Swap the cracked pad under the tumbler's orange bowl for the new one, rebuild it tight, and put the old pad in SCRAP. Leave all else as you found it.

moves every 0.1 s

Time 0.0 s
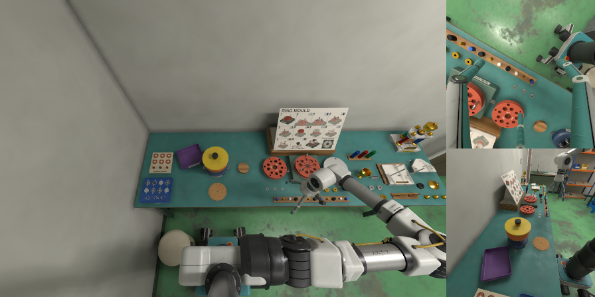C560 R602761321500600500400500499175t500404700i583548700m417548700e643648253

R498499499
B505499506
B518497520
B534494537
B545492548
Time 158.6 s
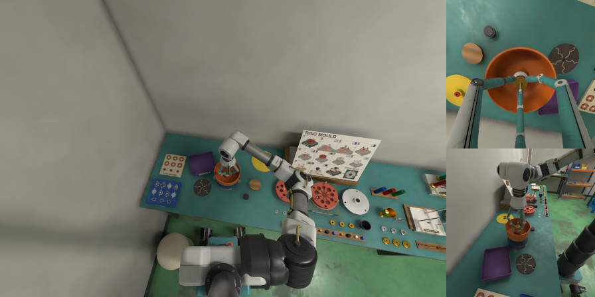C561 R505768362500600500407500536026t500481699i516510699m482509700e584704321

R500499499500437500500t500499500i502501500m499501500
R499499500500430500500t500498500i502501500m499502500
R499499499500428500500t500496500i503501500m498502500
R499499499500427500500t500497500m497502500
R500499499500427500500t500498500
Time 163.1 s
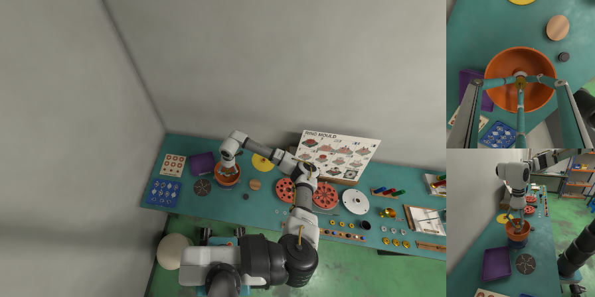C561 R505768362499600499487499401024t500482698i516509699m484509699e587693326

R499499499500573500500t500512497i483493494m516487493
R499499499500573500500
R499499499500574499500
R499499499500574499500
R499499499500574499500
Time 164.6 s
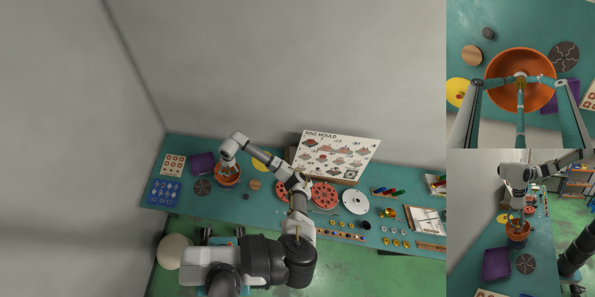C561 R505768362500600500410500543025t500481699i516510699m483509699e583706320

R500499499500474500500i501500500m499500500
R499499499500453500500t500498500i501501500m499501500
R499499499500437500500t500498500i502500499m499501499
R499499499500430500500t500497500i502501500m498502500
R499498499500427500500t500498500
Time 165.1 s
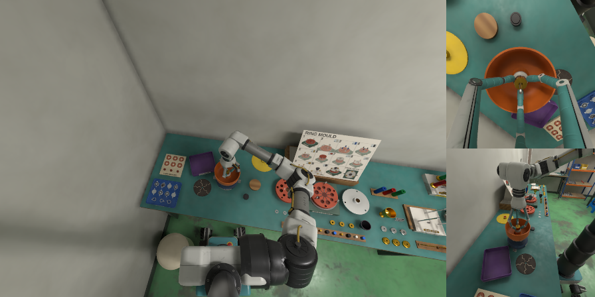C561 R505768362500600500401500483030t500478699i518511699m481510700e585701323

R499499499500427500500t500498500i502501500m497502500
R499499499500427500500i502500500
R499499499500427500500t500499500i502500500m499501500
R500499499500427500500t500499500
R499499499500427500500
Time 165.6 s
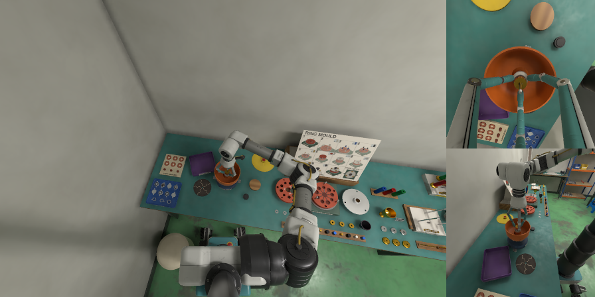C561 R505768362500600500474500403036t500476699i521512699m478512700e587694326

R499499499500427500500
R499499499500427500500
R499498500500427500500
R499498499500427500500
R499499499500427500500
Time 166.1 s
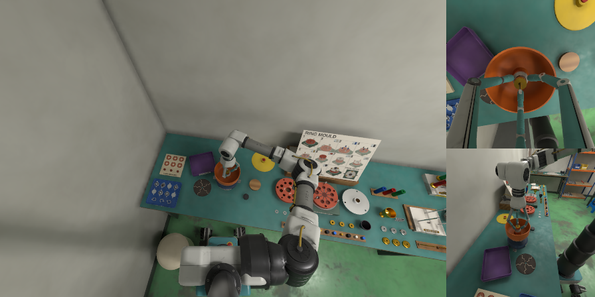C561 R505768362500600500562500422036t500476699i521512699m478512700e587688329

R499499499500427500500
R499499499500427500500
R499499499500427500500
R498499499500427500500
R498499499500427500500
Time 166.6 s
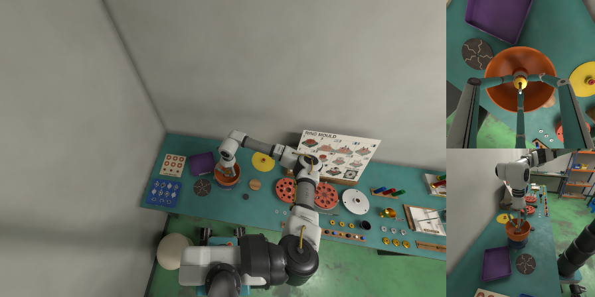C561 R505768362500600500597500524036t500476699i521512699m478512700e587683331

R499499499500427500500
R499499499500427500500
R499498499500427500500
R499498499500427500500t500502500i498499500m503498499
R499499498500427500500t500504500i496498500m505497499
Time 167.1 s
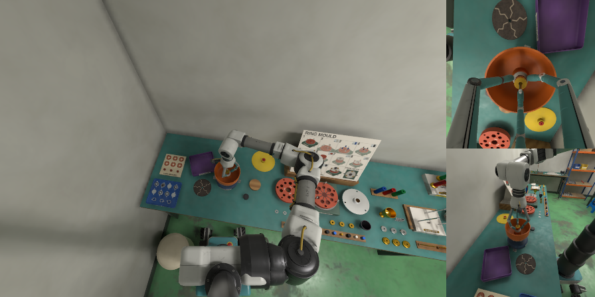C561 R505768362500600500529500596034t500477699i520512699m480511699e587678332

R499499499500431499500m505498500
R499499499500451500500t500504500i496498500m504498500
R499499499500477500500t500504500i496497500m503498500
R499499499500514500500t500499500i500499500m501500500
R499499499500543500500t500504499i494495498m508497498
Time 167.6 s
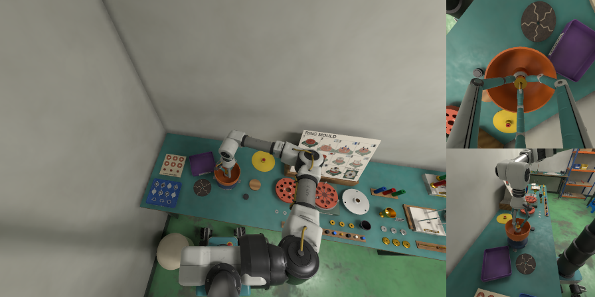C561 R505768362500600500488500599028t500479699i517510700m483510700e587676333

R499499499500563500500t500509497i488492495m514493495
R499499499500570500500i487494495m512492495
R499499499500573500500
R499499499500573500500m510491496
R499499499500573500500i487496496
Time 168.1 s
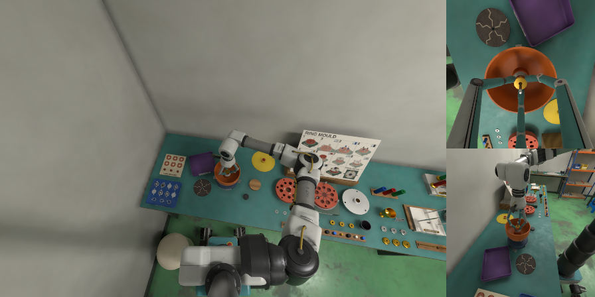C561 R505768362500600500577500564024t500481699i516508699m485510699e587680332

R499499499500573500500
R499499499500574500500
R499499499500574500500
R499499499500574500500
R499499499500573499500
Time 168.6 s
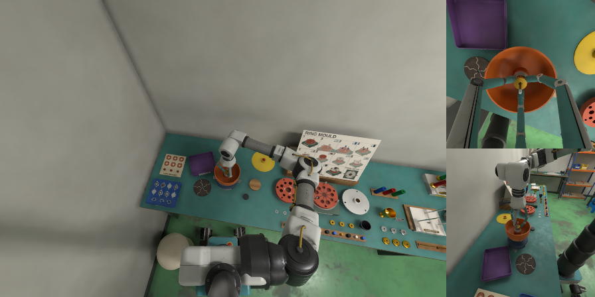C561 R505768362500600499594500466024t500481699i516509699m484510699e587685330

R499499499500573499500
R499499499500573500500e501510495
R499499499500573500500
R499499499500574500500
R499499499500574500500m512491495
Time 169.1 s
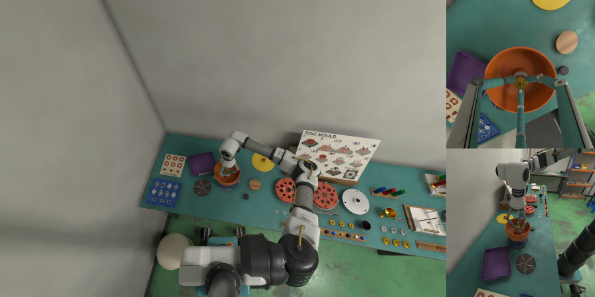C561 R505769362499600499519499402024t500481699i516509699m484510699e587690328

R499499499500574499500
R499499499500573499500
R499499499500573499500
R499499499500573500500
R499499499500573500500t500509498i487495496
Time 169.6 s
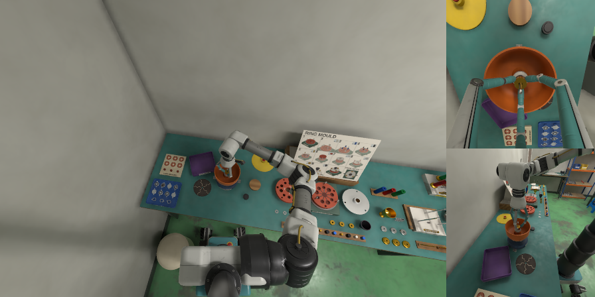C561 R505769362499600500432499427024t500481699i516509699m484510699e586696325

R499499499500574500500
R499499499500574500500m512490495
R499499499500574500500
R499499499500570499500
R499499499500550499500
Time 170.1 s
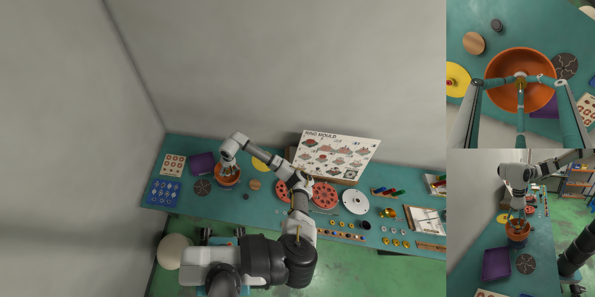C561 R505769362500600500405500530024t500481699i516509699m484510699e584704321

R499499499500528499500
R500499499
Rt500509497i487494496m514491495
hold
Rt500510497i486493496m514490495
R499499499500499500500t500505499i493496498m507495498
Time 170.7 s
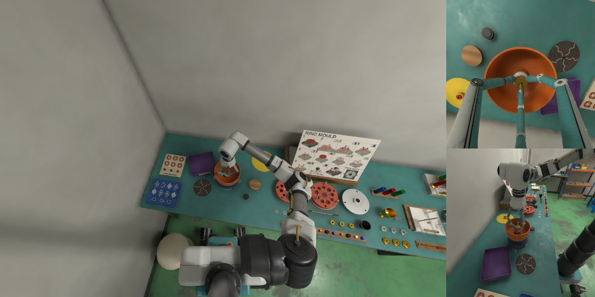C561 R505769362500600500410500544024t500482699i516509699m484510699e583705321

R499499499500497500500t500499500i499500500m500499500
R499499499500484500500i501500500m499500500
R500499499501463500500t500498500i501501500m499500500
R500499499501444500500t500498500i502501500m499501500
R499499499500434500500t500497500i502501500m498502500
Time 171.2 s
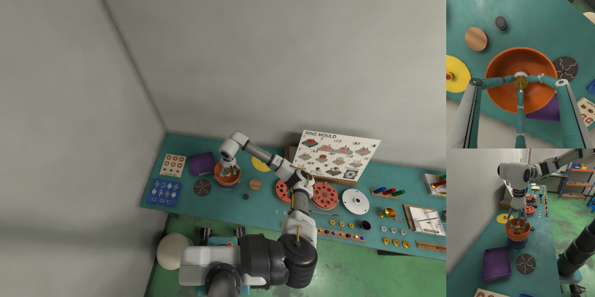C561 R505769362500600501400500503030t500479699i518511700m482511700e585703322

R499498499500430500500i502501499m498502499
R498499499500429500500
R499499499500429500500t500499500i502501500m498501500
R499499499500429500500
R500499499500429500500m499500501
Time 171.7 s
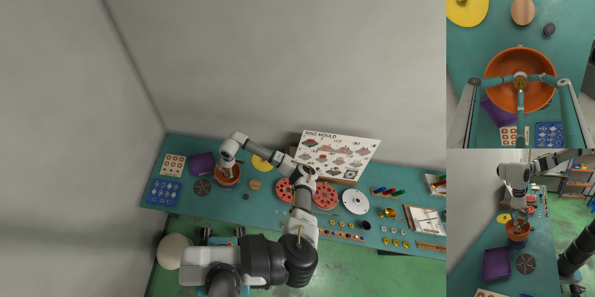C561 R505769362499600500443500418036t500476699i521512699m479513699e587696325

R499499499500428500500t500499500
R499499499500428500500
R498498499500428500500
R499498499500429500500
R499499499500429500500
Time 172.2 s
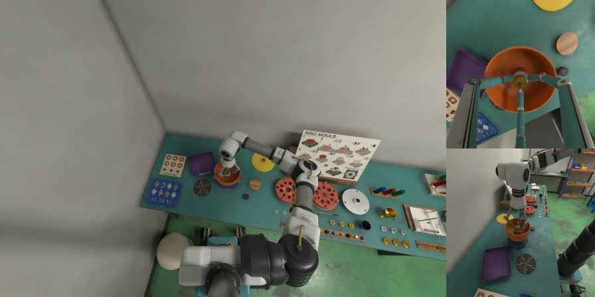C561 R505769362500600499540500409036t500475699i521512699m479512700e587690328

R499499499500429500500
R499499499500428500500
R499499499500428500500
R499499499500428500500
R499499499500429500500
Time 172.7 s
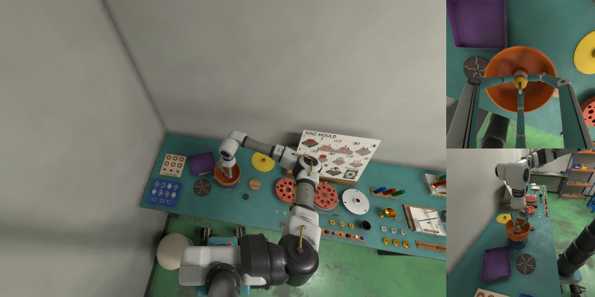C561 R505769362500600499599500486036t500475699i521512699m479512700e587684330

R499499499500429500500
R499499499500429500500
R498498499500428500500
R499499499500428500500
R499498499500428500500
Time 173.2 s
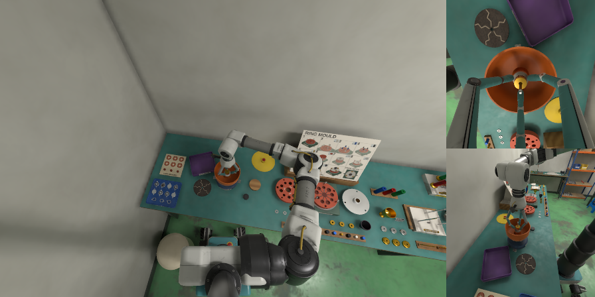C561 R505769362501600500564499577036t500475699i521512699m479512700e586680332

R499499499500429500500
R499499499500429500500
R499499499500429500500
R499499499500428500500
R499499499500428500500t500504501i496497500m505497500
